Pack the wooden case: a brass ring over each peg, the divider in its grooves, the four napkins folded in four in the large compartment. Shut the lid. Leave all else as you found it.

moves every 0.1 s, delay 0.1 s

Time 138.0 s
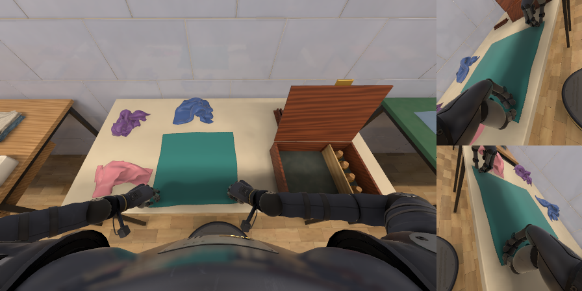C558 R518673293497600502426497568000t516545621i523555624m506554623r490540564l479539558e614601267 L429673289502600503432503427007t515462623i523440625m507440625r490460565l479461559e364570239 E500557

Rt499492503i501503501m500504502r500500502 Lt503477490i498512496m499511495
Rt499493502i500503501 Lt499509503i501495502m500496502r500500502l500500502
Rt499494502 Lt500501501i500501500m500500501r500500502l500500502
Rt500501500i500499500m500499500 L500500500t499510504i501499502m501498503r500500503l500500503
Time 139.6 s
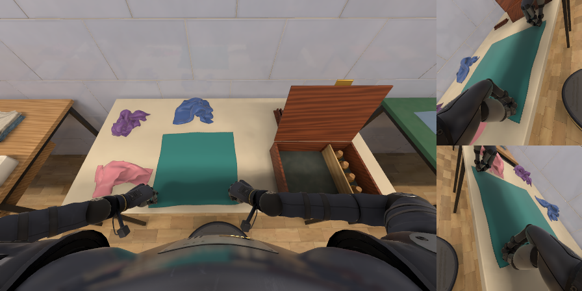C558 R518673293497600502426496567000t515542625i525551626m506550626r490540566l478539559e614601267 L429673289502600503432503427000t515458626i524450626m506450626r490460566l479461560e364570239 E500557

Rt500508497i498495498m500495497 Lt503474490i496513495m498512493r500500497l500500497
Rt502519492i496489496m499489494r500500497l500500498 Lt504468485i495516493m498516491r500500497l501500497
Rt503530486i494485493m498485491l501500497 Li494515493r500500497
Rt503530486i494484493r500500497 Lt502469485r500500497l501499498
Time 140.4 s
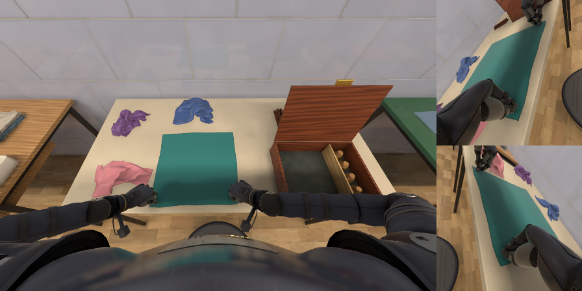C558 R518673293497600502426496567000t515546624i523550626m506546625r490540561l479540555e615601267 L429673289502600503432503427000t516453624i526452625m506454625r490460560l479460555e364570239 E500557

Rl500500498 Lr500499498l500499498
Rr500501498l500501498 Li493513494l500499498
Lr500499499
Rr499501499l500501499 Lr499499499l500499499
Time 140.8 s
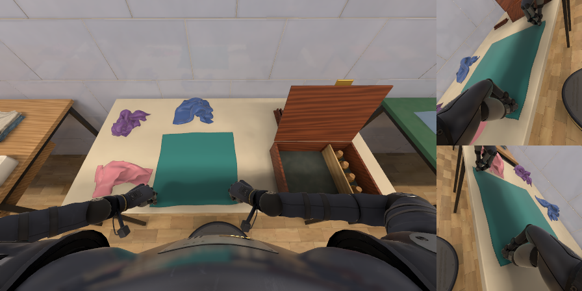C558 R518673293497600502426496567000t515546624i523550626m506546625r491540558l479540552e614601267 L429673289502600503432503427000t516452624i526452625m505454625r490459557l478459552e364570239 E500557

Rr499501499l500501499
Lr500499499
Rr500501499 Lr500499499
Rr500501499 Lr500498499
Rr500501499
Rr500501499
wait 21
R500496502500501500500 L500496502
R500491504t503525488i496485493m498489493r500501499l500501499 L500491504500499500500
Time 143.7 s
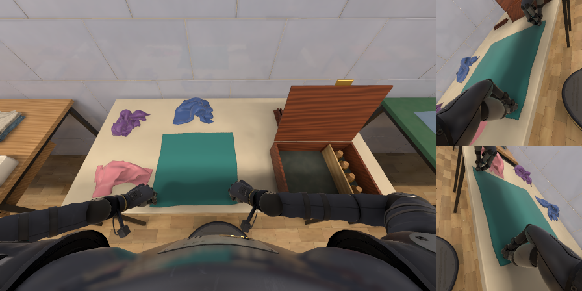C558 R518673293497600502426496567000t515546624i523550626m506546625r490543556l478542551e614601267 L429673289502600503432503427000t516452624i525452625m505454625r490457556l478458551e364570239 E500557

R500485507500503500500t503526488 L501485507500497500500m499513492
R499481511500505500500i495485493m498488493 L501481511500495500500t503472487
R498483516500508499500t501519492i495492497m499494496r500499502l501499502e497498510 L501483516499493500500t502481491i496508496m500508494r500501502l501501501
R498487518499510499500t500507497i498499500m500500499r500498506l502497504 L501487519499491500500t500493497i497503499m500501498r500501504l501503503
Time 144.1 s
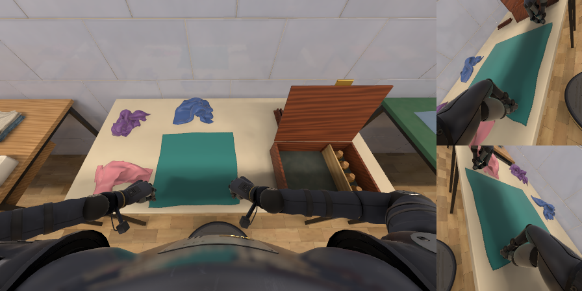C558 R518666297498600502431497572000t516546625i525547625m506546625r490543555l478543550e614600270 L429666293502600502437503423000t515452624i525452625m505454625r490457556l478458551e363566240 E500557

R498490520499511500500t500490499i500509501m499512501r500497508l501496506 L502490522499490500500t500511500i498491500m501489501r500504507l501502507
R498492521499512500500t499494499i501504501m498506501r500499505l500498506 L502492523499489501500t500508501i499497500m502493502r500502507
R498493521499513499500t500487500i501509500m498512502 L502493523500489501500t500515501i500493499m501487502r500501505l500500504
R498493521499513499500t500494501i500504500m499505501r500500502l500501503 L501493523500488501500t499512503i500497500m501491503r500499503
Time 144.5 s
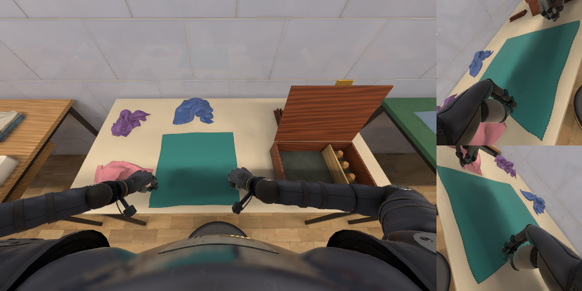C558 R517662304498600501442498582000t516541623i525554626m506554625r490540562l479539556e612601272 L430663301501600501448501415000t516451622i524446626m505452623r490460563l479461557e364568242 E500557

R497493521500512499500t500493500i499507499m500507500l500500502 L501493523499488500500t499516502i501493500m500487503r500500502l500500501
R498494519500511499500r500500502 L502493522499489500500t499506500i499496500m501495500l500500501
R499496515500509500500r500500502 L501495517500492501500t500505500i499496500m501496500
R499497510500506500500t499499501i499501500m501500500e494500507 L501497511500495501500
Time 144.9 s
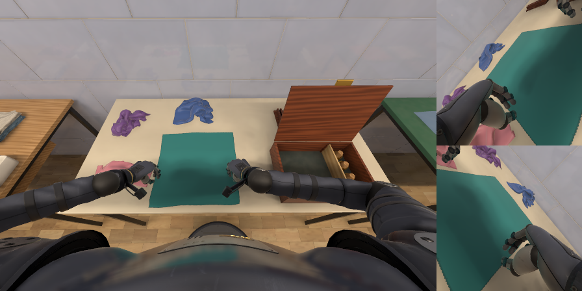C558 R516659314500600500460500592014t516532624i525561625m505562626r490541565l478539559e606604276 L431659312500600500465500406012t515466624i524439625m506439625r490460566l479461559e366574245 E500557

R500498504e497499506 L500498505m500499500
R500499501m501500499e499500502
R500500500500500500500
hold
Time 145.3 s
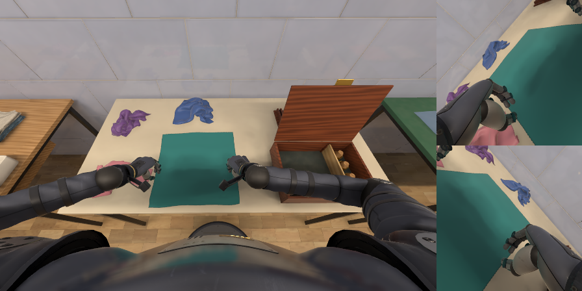C558 R516658316500600500464500593015t515531625i524562625m507562625r490540566l478539560e605604277 L431658314500600500468500405015t515468624i524438625m506438625r490460566l479461560e366575246 E500557

hold
Lt500504501i500494502m500497501r500500501
Lt500518503i500479503m500486503r500502512l501502505
Lt500532501i499467501m499472503r498493537l501500525
Lt500537498i497468498m498468501r497454553l497476545
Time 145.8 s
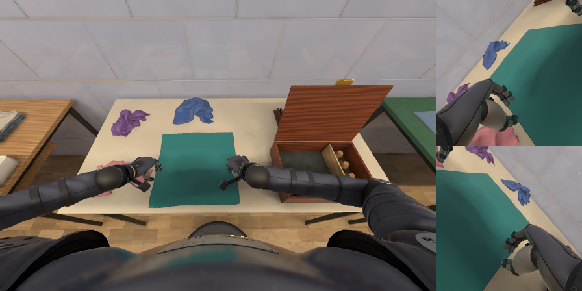C558 R516659316500600500464500593015t515531625i524562625m507562625r490540566l478539560e605604277 L431658314500600500468500405038t515479627i524424628m506429627r490462575l479462563e366575246 E500557

Lt500527496i497477495m498471497r496436540l492441538
Lm499482497r498449516l492439515
Li500494498m499491498r501478500l496464497
Lr501489498l500485494
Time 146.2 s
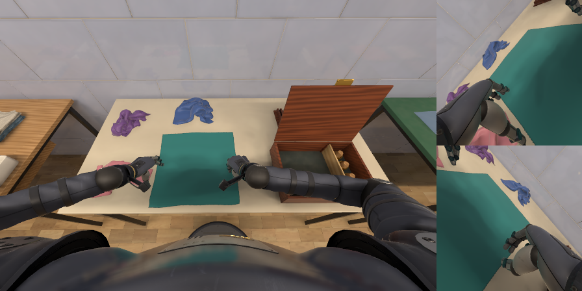C558 R516659316500600500464500593015t515531625i524562625m507562625r490540566l478539560e605604277 L431658314500600500468500405096t515512623i521398625m504395626r486401623l472405606e366575246 E500557

hold
Rt500496501i500506502m500502501r500499501
Rt500483502i500521503m500514503r500498512l501499504
Rt500468501i499533501m499529503r498507537l501501526
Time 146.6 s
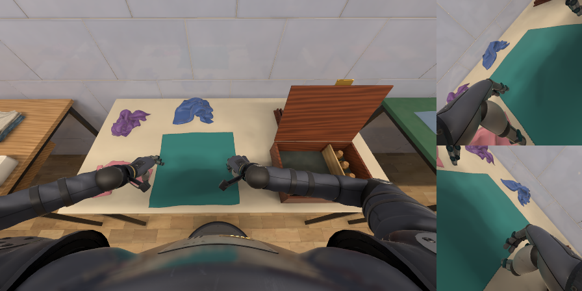C558 R516659316500600500464500593021t515529625i524566627m507564626r490540567l478539560e605604277 L431658314500600500468500405096t515512623i521396625m504394626r487393622l472396602e366575246 E500557

Rt500463498i497532498m498533501r497540553l497524546
Rt500473496i497523496m497529498r495565540l492559538
Rm498517497r498556516l492561515
Rr501529500l496536497
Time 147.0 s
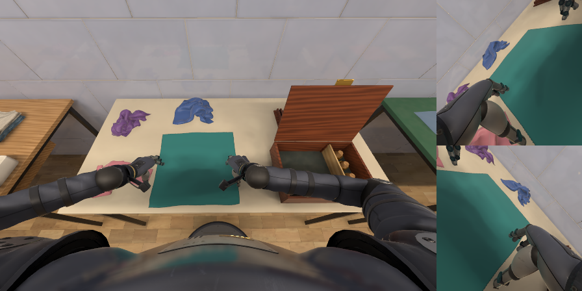C558 R516659316500600500463500593096t515489623i521604625m504604626r486597624l472590608e605604277 L431658314500600500468500405096t515512623i521396625m504394626r487393622l472396602e366575246 E500557

Rr502510498l500512495
R500500501r501503499l501506497 L500500501500499500500t500499501i500499500m500501500r500501500
R499502505500502500500l501503499 L501502504500497500500
R499504510500505500500i500498501r500498500l500501500 L501504509500495500500i500501500r500502500l500501501e503507506
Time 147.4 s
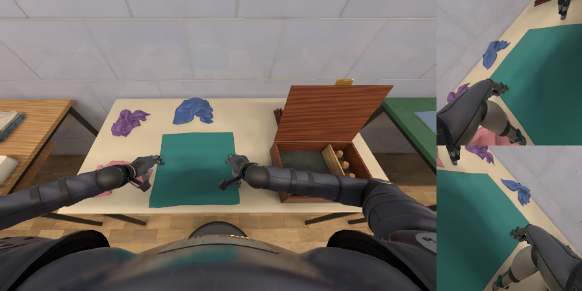C558 R516659317500600500465500594096t515488623i521606624m504606625r488606622l472604603e604604278 L431659315500600500470500405096t515512623i521395624m504394626r487394622l472396602e366576246 E500557

R499507517500509500500t500505502i500495502m500499500 L501507516501491500500t500498501m500502500
R499510524501512500500t500503501i500496501m500497500r500497500l500499501 L500510521501488500500t500497501i500502501m500503500r500503500l500502501
R499512527501513500500t500505501i500495501m500499500 L501512523500486500500m500503500
R498512527501513500500t500512503i500492501m500496500r500497500l500498501 L501511524501486500500t500497501i500503501m500503500r500503500
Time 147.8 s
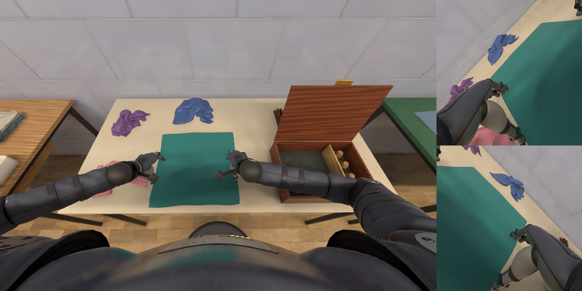C558 R516663325500600501478499598096t515491624i521600626m504604625r488603622l472602604e600607279 L431662322500600500483500401096t515510624i521397625m504397625r487397622l472398603e369581249 E500557

R499511524501511500500t500502501i500503499m500499500 L501510522501487500500t500495502i500504501m501500500l500502501
R499511519501509500500t500510502i500503499m500497500e486504506 L501510519501489500500t500487503i500508502m500502500
R500509513501507500500t500495499i500508498m500498500l500501500 L501510513501493500500t500497501i500501500m500501500l500501501
R500508507t500503501i500504499l500501500 L500509508501496500500t500490502i500504501m500504500
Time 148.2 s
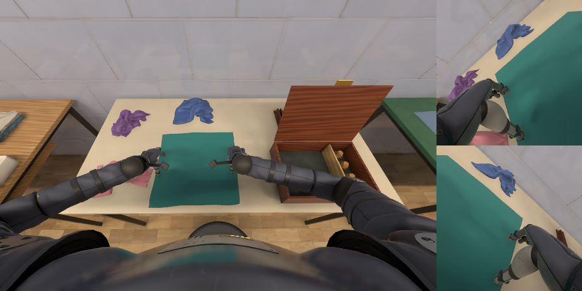C558 R515668335500600502495498600083t515499626i520595627m504601625r488601622l472601604e592610281 L431668331500600501502501400084t515500626i521403627m504399625r487399622l472400604e376593253 E500557

R500508502500501500500t500514501i500498500m500495500 L500508503t501484501i500507501m500506500
R500508500t501527502i500491502m500493501l500499500 L500508500500499501500t500507498i500497499m500499500
R499508500 L500508500m500497500
R500507500t500484498i501512498m500503500 L500508500500500500500m500497500
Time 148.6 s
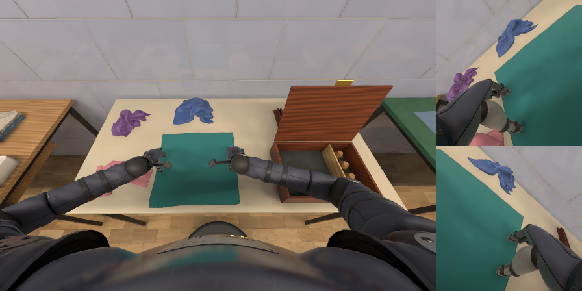C558 R515672336500600501495499600057t516520628i520588629m504595626r488601622l472600604e591611281 L431672332499600501504501400085t515501626i521402626m504400626r487399622l472400604e378596254 E500557

R500505500t499474497i501512497m500506499l501498501 L500506500
R500504500t499476496 L500504500
Rt500486496
Rt500491497
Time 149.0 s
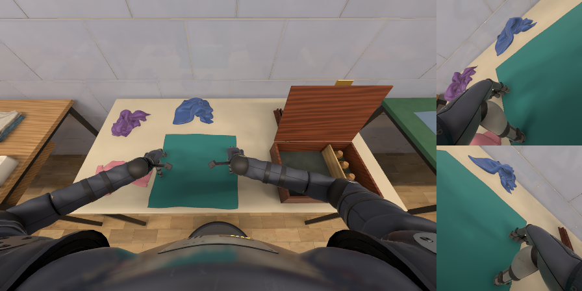C558 R515673336500600501495499600091t515494624i521600626m504600625r488601622l473598605e590612281 L431673333500600502504502400092t514506624i521400626m504400626r487399622l472400604e378597254 E500557

hold
Rt500499500 Lt501500500
Rt500503501
Rt500506502i500499500r500497500l499501500 Lr500503500l500502501
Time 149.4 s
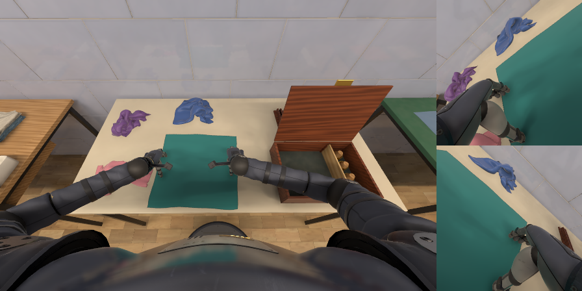C558 R515674336500600502495498600096t515489623i521600626m504601625r488601622l473598605e590612280 L431673333500600501504501400092t514506624i521400626m504400626r487399622l472400604e378597254 E500557

Rt500510502i500498500m500498500r500494500l499498501 Lt501491502i500504501m500502500r500506500l500504502
Rt501515502i499495501m500497500 Lt501483502i500508501m500504500
Rt501520502i499493501m500495500 Lt501477502i500511502m500506500
R501501501t501498499i500501499m500499500r500503500l500502499 Lt501482501r500502500l500502501
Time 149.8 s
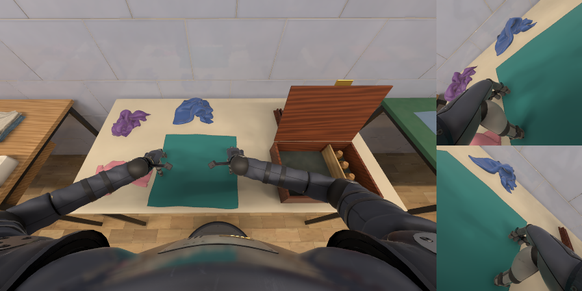C558 R515673336500600501495499600079t515502625i521595626m504597625r488595622l472596606e590612281 L431673333500600501504501400073t515494626i521408627m504404625r487404622l472403606e378597254 E500557

Rt500495499i500503499m500499500r500501500l500501500 Lt500510499i500494499m500499500r500499500l500499500
Rt500491498i500503499r500502500l501499500 Lt500517497i500493498m500498500r500498500l500498499
Rt500494499l501500500 Lt500519497i500494498
Rl500501500 Lt500512497
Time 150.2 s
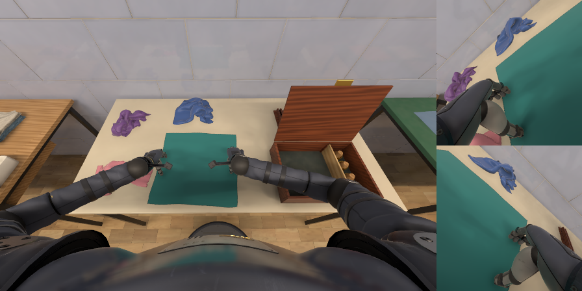C558 R515673336500600501495499600084t515497624i521597625m504596625r488597622l472596606e591612280 L431673332500600501504501400082t515501625i521404626m504403625r487403622l472404607e378596254 E500557

Rt500497500m500501500l500500501 Lt500508498
Rl499500500 Lt500500499
Rt500502500i500499500m500499500r500497500l500498501 Lt500493501i500502500m500502500r500501500l499500500
Rt500510501i500496500m500497500r500493500l500496502 Lt500488503i500504501r500506500l500504502
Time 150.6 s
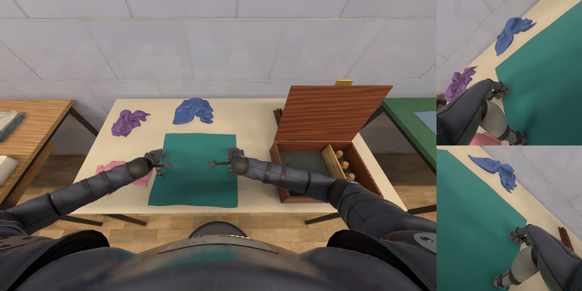C558 R515673336500600501495499600087t515495624i521597625m504597625r488597622l472597606e591612280 L431673332500600502504502400089t515507623i521404625m504403625r487403622l472404607e378597254 E500557

Rt500518502i500492501m500495500 Lt500495501i499500500m500501500r500502500l500501500
Rt501521501i500490501m500494500r500495500l500496502 Li500499500m500501500r500499500l500498499
Rt500497500i500502500m500501501r500504500l500503499 Lt500496500i500500499r500502500l500501500
Rt500490498m500503500 Lt501490501i500505500m500503500r500504500
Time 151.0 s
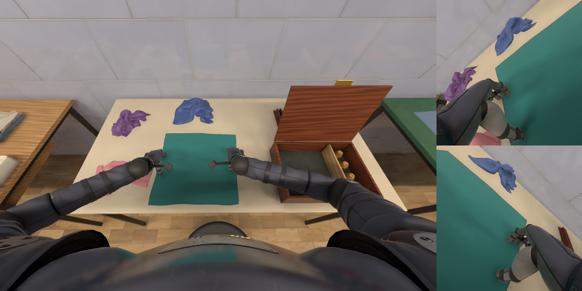C558 R515673336500600501495499600065t515509625i521588626m504591625r488590622l472592608e591612281 L431673333500600502504502400082t515502624i521405626m504404625r487405622l472405607e378597254 E500557

Rt500486498 Lt501487501i500507501m500505500r500505500l500504502
Rt501491499 Lt501491501i500504501r500504500
Rt501494499m500501500 Lt500496500i500502500r500503500l500503501
Rt500499500m500501500 Lt500510499i500494499m500496500r500494500l500495498
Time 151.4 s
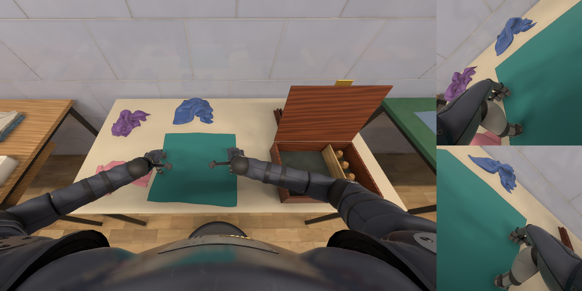C558 R515673336500600502495498600085t515495624i521595626m504594625r488596622l472596607e591612281 L431673333500600501504501400068t515493625i521411626m504409625r487412622l472409609e378597254 E500557

Rt500502501m500500501r500498500l500499501 Li500495499m500497500r500494500l500495498
Rt500513502i500496500m500497500r500494500l500495502 L500501500t500510499
Rt500522502i500491501m500494500 Lt500505499
Rt501531500i500486501m500492500
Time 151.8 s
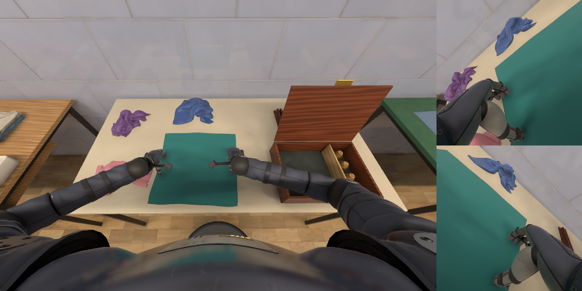C558 R515673336500600501495499600073t515503625i521590626m504592625r488591622l472591609e591612281 L431673332500600501504501400082t515503624i521406625m504406625r487406622l472405607e378597254 E500557

Rt500497499i500503499m500502500r500504500l500504498 Lt501500500i500501500m500501500r500503500l500501500
Rt500487498r500504500 Lt500492501i500504500m500502500r500506500l500506502
Rt500483498i500506499m500502500r500500499l500502499 Lt500485502i500507501m500504500
Rt501489498i500501500m500501500r500499500l500502499 Lt501476501i500511501m500507500r500504500
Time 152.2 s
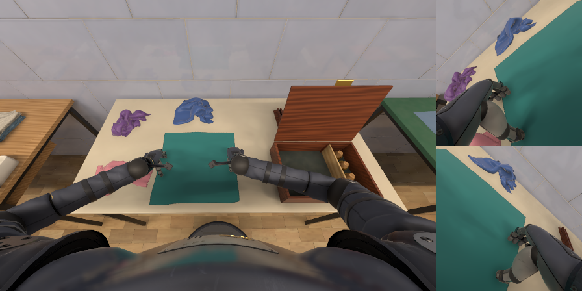C558 R515673336500600501495499600073t515503625i521592625m504592625r488593622l473591608e591612280 L431673332500600502504502400078t515501624i521409625m504407625r487410622l472408608e378597254 E500557

Rm500500501 Lt501476499i500511500m500507499r500503500l500503501
Rt500499500m500500501 Lt500507499i500495499m500498500r500496500l500496499
Rt500504501m500499500 Lt499518498
Lt499522499l501497499
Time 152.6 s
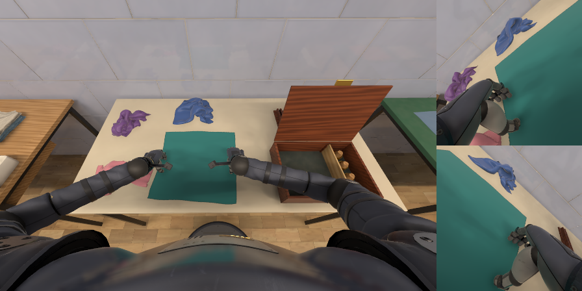C558 R515673336500600502495498600079t515497623i521592625m504592626r488592622l474590609e591612281 L431673333500600501504501400060t515487625i521414626m504411625r487410622l472408608e378597254 E500557

Rt500503501 Lt500514498i500497500l501499500
Rt500503501 Lm500499500
R500500500 Lt500501499
Rt500503500i500499500m500499500r500499500l499503499 Lt500494501i500501500m500501500r500501500l499500500
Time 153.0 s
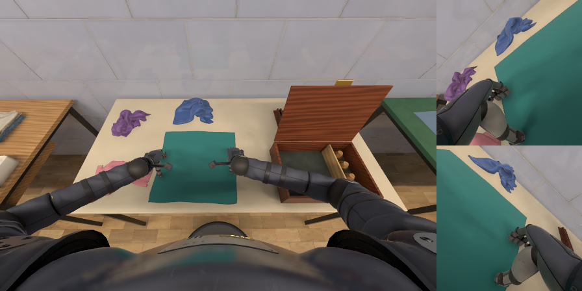C558 R515673336500600501495499600076t515500625i521592625m504592625r488592622l474590609e591612280 L431673332500600502504502400082t515506623i521408625m504409625r487408622l473408608e378597254 E500557

Rt500508500i500496500m500498500r500494500l499499500 Lt500491502i500503500r500506500l500504501
Rt501519500i500490500m500495500 Lt500495501i500501500r500501500l500501500
Rt501527498i500486500m500491499r500494500l499497500 Lt501493501i500502500m500502500r500505500l500502500
Rt500496500i500504500m500501500r500503500l499501499 Lt501486500i500506500m500504500l499500499
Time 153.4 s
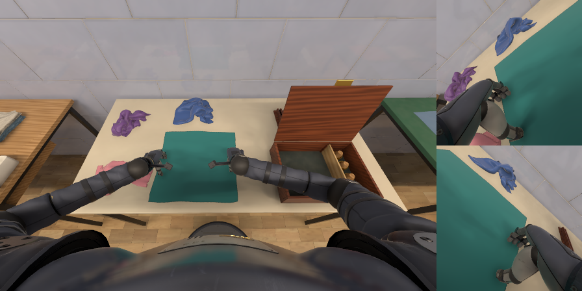C558 R515673336500600501495499600052t515517625i521582625m504586625r488586622l473585610e591612281 L431673332500600502504502400073t515498624i521410625m504410625r487411622l474414610e378597254 E500557

Rt500484500r500505500l499506498 Lt501482500i500509500m500505500r500504500l499500499
Rt499478500l499509497 Lt500502500i500498500m500498500r500495500l499494498
R500502500t500485498l500506498 Lt500509500i500494500l500494498
Rl499506498 Lt500513499l499494498
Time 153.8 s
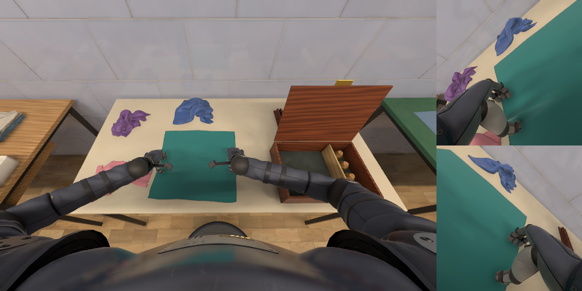C558 R515673336500600501495499600075t515500624i521590625m504590625r488591622l473588609e591612280 L431673332500600501504501400067t515493625i521412625m504411625r487410622l474414610e378597254 E500557

Lt500509499l499494498
R500500500t500503500 L500500500
Rt500506501 Ll499494498
Rt500506501i500498500m500498500r500498500l500498500 Lt500497500i500502500m500503500r500502500l499500500
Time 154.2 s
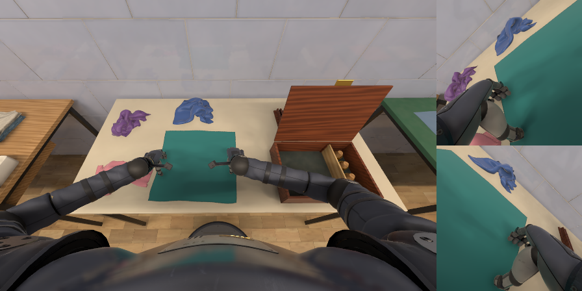C558 R515673336500600502495498600076t515499624i521591625m504590625r488591622l473591609e591612280 L431673332500600501504501400077t515501624i521410625m504409625r487409622l473411609e378597254 E500557

Rt500508501i500495500m500495500r500496500l500495501 Lt500493500i500505500m500505500r500504500l499503500
Rr500496500l500496500 Lt500493500m500505500r500504500l499503500
Rt500506500i500495500m500495500r500496500l499500499 Lt500493500i500505500m500505500r500505500l499500499
Rt500505500i500495500m500495500r500495500l499503498 Lt500493500i500505500m500505500r500505500l499497498
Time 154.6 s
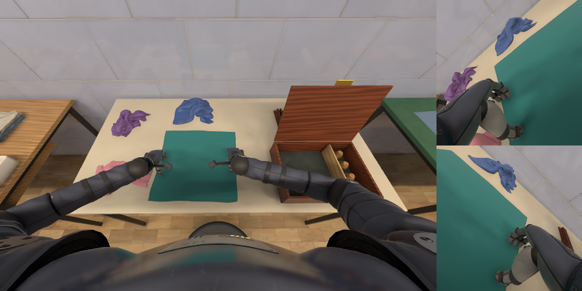C558 R515673336500600501495499600065t515505624i521585625m504585625r488587622l474582611e591612280 L431673332500600502504502400064t515494624i521415625m504415625r487413622l473418611e378597254 E500557

Rt500505500i500495500m500495500l499504498 Lt500494500i500505500m500505500r500505500
Rt500505500i500495500m500495500r500495500l499508498 Lt500494500i500505500m500505500r500505500l499492498
Rt500505500i500495500m500495500r500495500 L500501500t500495500i500505500m500505500r500505500
Rt500505500i500495500m500495500r500495500 Lt500495500i500505500m500505500r500505500
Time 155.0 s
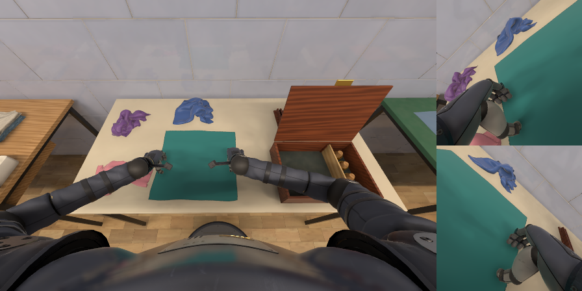C558 R515673336500600501495499600054t515510624i520579625m504579625r488580622l473588610e591612281 L431673333500600502504502400051t515487624i521422625m504421625r487420622l472412610e378597254 E500557

Rt500505500i501495500m500495500r500495500 Lt500495500i500505500m500505500r500505500
Rt500505500i501495500m500495500r500495500 Li500505500m500505500r500505500
Rt500505500i500495500m500495500r500495500 Lt500496500i500505500m500505500r500505500
Rt500505500i500495500m500495500r500494500 Lt500496500i500505500m500505500r500506500
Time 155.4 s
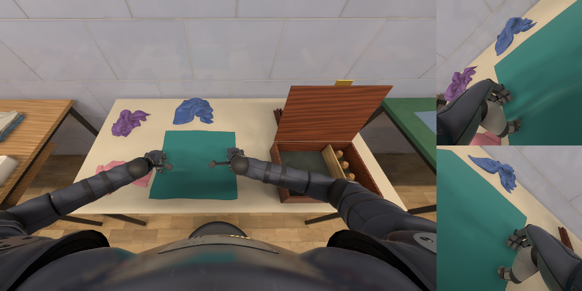C558 R515673336500600501495499600043t515514624i521572625m504572625r488574622l472590609e591612281 L431673332500600501504501400040t515483624i521428625m504428625r487426622l472410609e378597254 E500557

Rt500505500i500495500m500495500r500494500 Li500505500m500505500r500506500
Rt500505500i500495500m500495500r500494500 Lt500496500i500505500m500505500r500506500
Ri500495500m500495500r500494500 Li500505500m500505500r500506500
Rt500505500i500495500m500495500r500494500 Lt500496500i500505500m500505500r500506500
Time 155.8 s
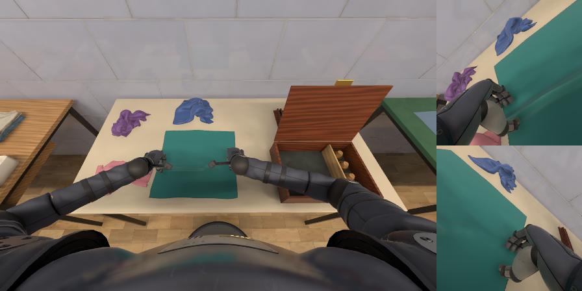C558 R515673336500600501495499600033t515518624i521567626m504567625r488567622l472590609e591612281 L431673333500600501504501400032t515480624i521433625m504433625r487433622l472410609e378597254 E500557

Ri500494500m500495500r500494500 Lt500496500i500505500m500505500r500506500
Rt500505500i500494500m500495500r500494500 Li500506500m500505500r500506500
Rt500505500i500494500m500495500r500494500 Lt500496500i500506500m500505500r500506500
Rt500505500i500494500m500495500r500494500 Lt500496500i500506499m500505500r500506500
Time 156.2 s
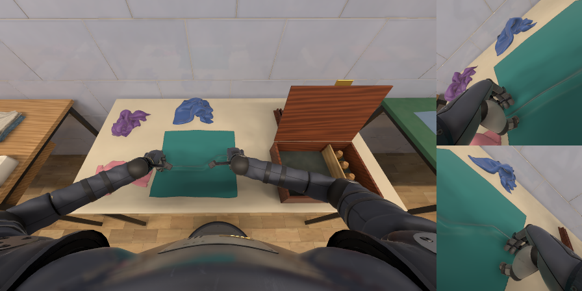C558 R515673336500600501495499600023t514522624i521560626m504560625r488560622l472590609e591612281 L431673333500600502504502400022t515477624i521439626m504440625r488441622l472410609e378597254 E500557

Rt501505500i500494500m500495500r500494500 L500501500t500496500i500507499m500505500r500506500
Rt501505500i500494500m500495500r500494499 Lt500496500i500506500m500505500r500506500
Rt500505500i500493499m500495500r500494499 Lt500496500m500505500r500506499
Rt500505500i500493499m500495500r500495500 Lt500496500i500505500m500505500r500506499
